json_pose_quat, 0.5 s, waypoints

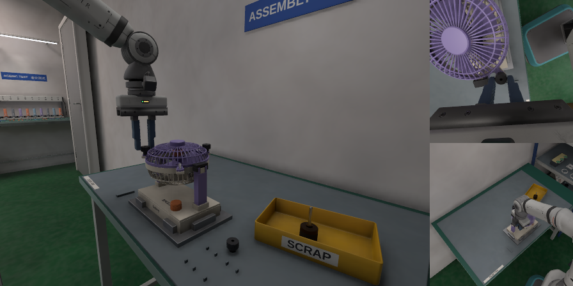R 446 -162 167, -1 0 -100, -92 39 1, 23. Base. Camera 98 -593 275, 83 53 -19, 54 -84 1
{"arm": {"position": [0.446, -0.162, 0.167], "rotation": [0.003, 0.554, -0.832, -0.002], "gripper": 0.023}, "base": [0.000, 0.000, 0.000]}

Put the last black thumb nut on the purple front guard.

{"arm": {"position": [0.445, -0.163, 0.187], "rotation": [0.003, 0.557, -0.831, -0.002], "gripper": 0.026}}
